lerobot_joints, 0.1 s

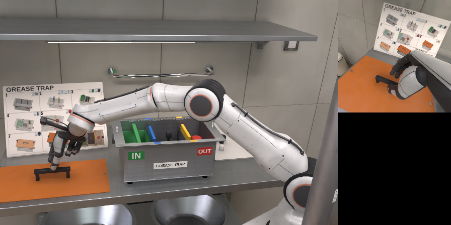R joints -35 51 63 -47 40 79, 795 455 74, 13 34 -93, 93 -37 0, 32, tips 21 40 176, 34 93 178, 9 93 178, -14 57 94, -30 55 85. Torso joints 518. Base. Camera -352 786 761, 74 -55 -38, -58 -81 5
{"j1.pos": -34.9, "j2.pos": 51.0, "j3.pos": 62.6, "j4.pos": -47.1, "j5.pos": 39.6, "j6.pos": 78.6, "grip.pos": 24, "thumb_x.pos": 21.2, "thumb_y.pos": 39.6, "thumb_z.pos": 176.3, "index_x.pos": 33.6, "index_y.pos": 93.0, "index_z.pos": 178.3, "middle_x.pos": 9.1, "middle_y.pos": 92.9, "middle_z.pos": 178.2, "ring_x.pos": -13.8, "ring_y.pos": 57.4, "ring_z.pos": 94.2, "little_x.pos": -30.0, "little_y.pos": 55.4, "little_z.pos": 85.0, "t1.pos": 517.8, "forward.pos": 0.0, "left.pos": 0.0, "turn_left.pos": 0.0}

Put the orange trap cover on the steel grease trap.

{"j1.pos": -35.0, "j2.pos": 52.5, "j3.pos": 62.3, "j4.pos": -48.2, "j5.pos": 38.5, "j6.pos": 80.7, "grip.pos": 18, "thumb_x.pos": 21.3, "thumb_y.pos": 43.6, "thumb_z.pos": 177.3, "index_x.pos": 33.6, "index_y.pos": 88.0, "index_z.pos": 178.3, "middle_x.pos": 9.1, "middle_y.pos": 87.9, "middle_z.pos": 178.2, "ring_x.pos": -13.8, "ring_y.pos": 57.4, "ring_z.pos": 94.4, "little_x.pos": -30.4, "little_y.pos": 55.4, "little_z.pos": 85.1, "t1.pos": 517.9, "forward.pos": 0.0, "left.pos": 0.0, "turn_left.pos": 0.0}
